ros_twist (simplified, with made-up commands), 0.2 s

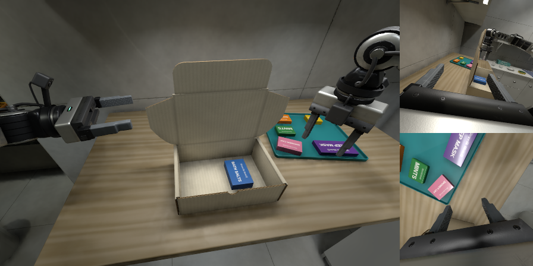R 406 -329 998, 0 0 -100, -81 -58 0, 69. L 468 140 1067, 21 -98 0, -98 -21 0, 100. Base. Head -4 40. Camera 125 -6 1280, 76 -5 -64, -7 -100 0

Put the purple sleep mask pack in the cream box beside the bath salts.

right_twist: {linear: {x: 0.117, y: -0.241, z: -0.033}, angular: {x: 0.04, y: 0.00, z: -1.46}}
right_gripper: {position: 0.069}
left_twist: {linear: {x: 0.000, y: 0.000, z: 0.000}, angular: {x: 0.00, y: 0.00, z: 0.00}}
left_gripper: {position: 0.100}
cmd_vel: {linear: {x: 0.000, y: 0.000}, angular: {z: 0.00}}
head: {pan: 0.00, tilt: 0.00}
